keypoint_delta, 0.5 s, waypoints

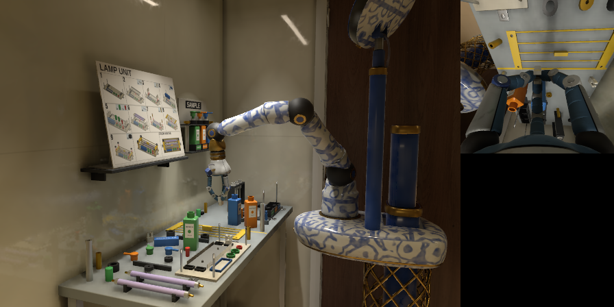R -34 286 1385, 8 100 3, -60 3 80, 6, tips 0 -11 145, 10 7 145, -8 5 145. Base. Camera 430, 0 8 100, 100 0 0

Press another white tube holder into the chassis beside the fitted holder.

R485513396538493513509502477t500517490i477486483m521489485 B500500500
